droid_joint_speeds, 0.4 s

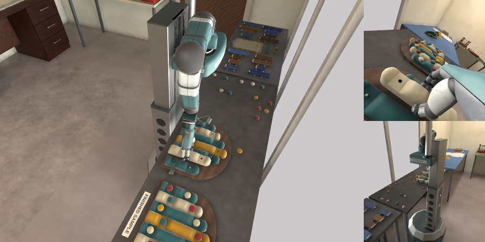R joints 79 74 133 -66 14, 144 -320 70, 15 -2 -99, -1 -100 2, 40, tips 14 19 124, 21 74 125, 4 75 125. Torso joints 864. Base. Camera 320 -920 997, -23 63 -74, 93 37 2

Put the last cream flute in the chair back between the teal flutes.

[0.00, 0.11, -0.10, -0.01, 0.00, 0.73, 0.000, 0.000, 0.000, 0.000, 0.000, 0.000, 0.000, 0.000, 0.000, 0.000, 0.000, 0.000, 0.000]
